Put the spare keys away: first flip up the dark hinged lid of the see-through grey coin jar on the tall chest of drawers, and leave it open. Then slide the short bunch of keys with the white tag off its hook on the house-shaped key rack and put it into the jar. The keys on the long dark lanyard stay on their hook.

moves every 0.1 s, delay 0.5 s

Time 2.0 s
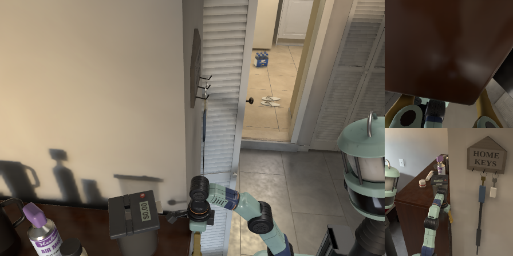C537 R498714386500600500510500600100e542682382

hold
R500498500
R500494500e500494500
R500489500e501487500
R500483500e501481500
R500478500e499480500
R500473500e495481501
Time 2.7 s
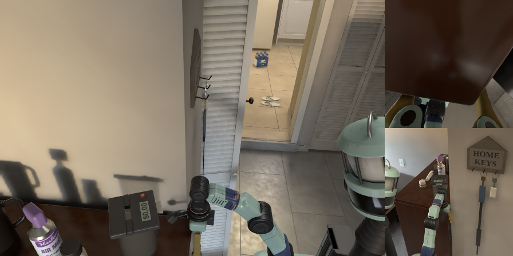C537 R498714386500600500510500600100e542682382

R500474500e495481501
R500478501e498480500
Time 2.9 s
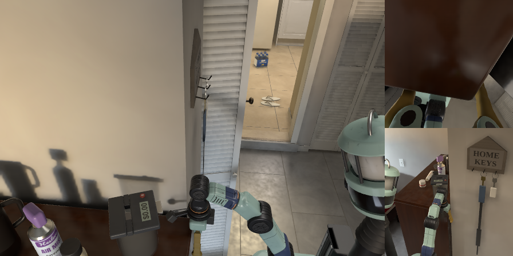C537 R498713385500600500510500600100e542681382

R500479501e499480500
R500479500e499480500
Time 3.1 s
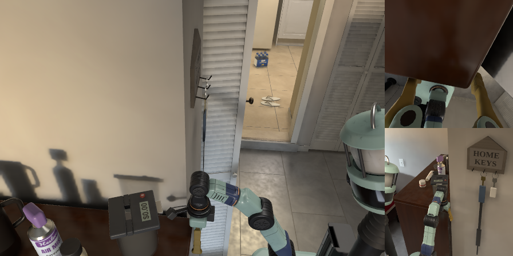C537 R498709385500600500510500600100e542677382

R500480500e500479500
R500479500e500479500
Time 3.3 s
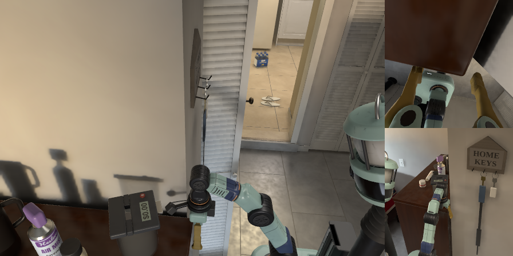C537 R498703385500600500510500600100e541673382

R500480500e501478500
R500480500e500479500
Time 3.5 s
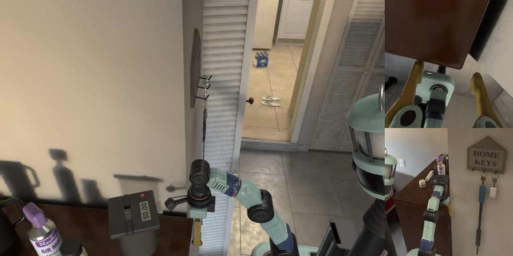C537 R498698386500600500510500600100e540669382

R500479500e499480500
R500480500e500479500
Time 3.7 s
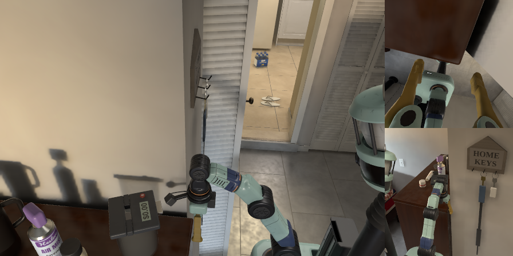C537 R498694385500600500510500600100e540665382

R500479500e500479500
R500480500e500479500
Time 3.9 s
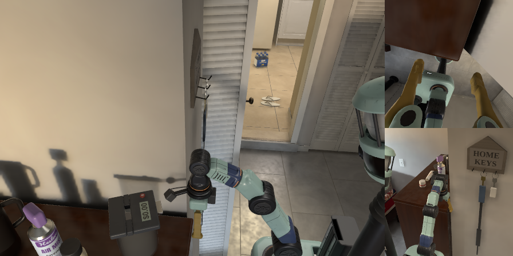C537 R498688385500600500510500600100e540658382

R500480501e500479500
R500480501e500479500
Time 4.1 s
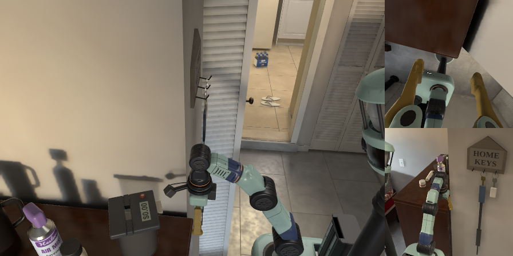C537 R498685385500600500510500600100e540656382

R500479500e500479500
R500481500e502478500
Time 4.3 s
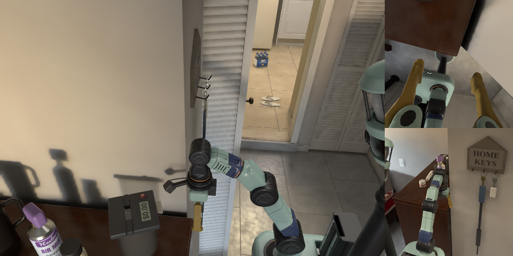C537 R498681385500600500510500600100e540652382

R500485500e506476499
R500492500e505483500
